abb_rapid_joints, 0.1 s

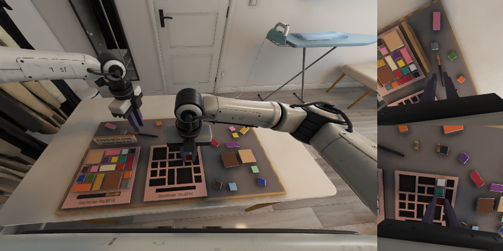R joints 73 14 -82 106 -105 98 -93, 365 0 857, 0 0 -100, 4 -100 0, 24. L joints 108 38 -119 94 -77 72 -52, 496 214 883, 0 0 -100, 98 -21 0, 22. Torso joints 339. Base. Head 0 50. Camera 147 0 1304, 64 0 -77, 0 -100 0
T_ROB_R: MoveAbsJ [73.1,14.1,-81.7,106.0,-104.8,98.2,-92.6], vmax, fine, tool0;
T_ROB_R: g_MoveTo 24.3;
T_ROB_L: MoveAbsJ [107.7,38.2,-119.1,93.6,-76.9,71.7,-52.2], vmax, fine, tool0;
T_ROB_L: g_MoveTo 22.2;
Set_torso [339.2];
Set_base [0.0,0.0,0.0];
Set_head [0.0,49.9];

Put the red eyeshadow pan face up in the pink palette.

T_ROB_R: MoveAbsJ [73.0,13.8,-82.2,107.3,-104.9,98.1,-93.4], vmax, fine, tool0;
T_ROB_R: g_MoveTo 18.3;
